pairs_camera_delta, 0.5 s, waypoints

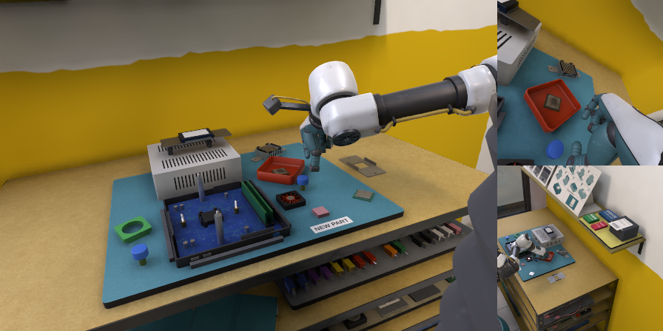R 139 -2 694, 6 89 46, 2 -46 89, 24, tips 17 20 106, 17 74 108, 6 44 74, -10 40 65, -22 40 58. Base. Camera 356, -7 -90 -42

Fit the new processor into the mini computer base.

position x=+102 y=+44 z=-65 rotation rx=+1.9 ry=+28.3 rz=+13.2 grip=+1 thumb thumb_x=+0 thumb_y=-1 thumb_z=+0 index index_x=+0 index_y=+0 index_z=+0 middle middle_x=+0 middle_y=+0 middle_z=+0 ring ring_x=+0 ring_y=+0 ring_z=+0 little little_x=+0 little_y=+0 little_z=+1 | base forward=+0 left=+0 turn_left=+0.0
